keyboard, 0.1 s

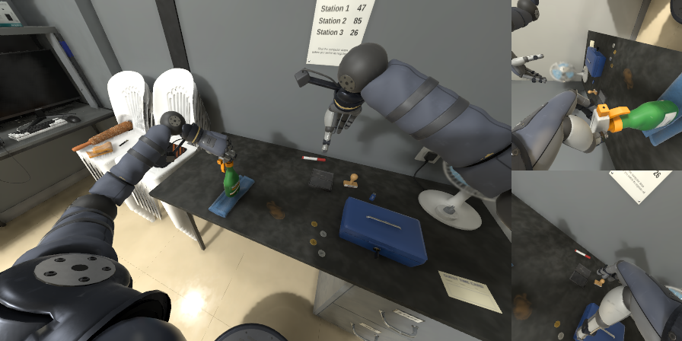R 210 257 435, 0 100 0, 41 0 91, 96, tips 15 -12 123, 21 106 124, 4 106 125, -13 107 122, -28 104 102. L -108 399 539, 32 77 55, -86 0 51, 18, tips 16 -29 124, 24 -62 126, 6 -61 126, -10 -43 56, -22 -42 51. Camera 637, 0 66 75, 100 0 0

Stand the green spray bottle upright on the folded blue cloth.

L> f4 s1 x15 middle 0 1 -1
